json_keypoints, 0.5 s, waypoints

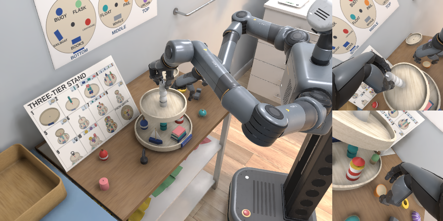R 544 -40 72, 0 0 -100, 100 0 0, 49, tips 17 14 124, 26 79 125, 6 80 124, -13 40 67. L 598 123 268, -1 0 -100, -77 64 1, 26, tips 17 -25 124, 25 -68 124, 6 -66 125, -13 -40 66. Base. Camera 393 1018 970, 16 -72 -68, -98 -21 0
{"right": {"points": [543.9, -39.1, 191.7, 509.6, -39.7, 71.7, 578.2, -39.7, 71.7], "thumb": [16.7, 14.4, 123.6], "index": [26.5, 79.1, 124.5], "middle": [5.6, 79.9, 124.2], "ring": [-13.1, 40.3, 66.8]}, "left": {"points": [599.2, 122.7, 388.2, 580.6, 138.0, 268.4, 616.1, 108.3, 268.0], "thumb": [16.7, -24.6, 123.8], "index": [25.5, -68.5, 124.4], "middle": [5.6, -66.3, 124.8], "ring": [-13.1, -39.7, 65.8]}, "base": [0.0, 0.0, 0.000]}

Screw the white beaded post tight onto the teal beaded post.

{"right": {"points": [544.7, -39.5, 191.1, 510.4, -40.0, 71.1, 579.0, -40.1, 71.1], "thumb": [16.8, 14.2, 123.6], "index": [26.4, 79.2, 124.5], "ring": [-13.2, 40.3, 66.9]}, "left": {"points": [599.4, 121.8, 387.6, 587.3, 128.1, 267.5, 611.6, 114.6, 267.6], "thumb": [18.4, -44.7, 118.8], "index": [24.5, -59.0, 123.1], "middle": [5.6, -57.4, 121.6], "ring": [-13.1, -40.2, 62.9]}, "base": [-0.1, -0.1, 0.000]}
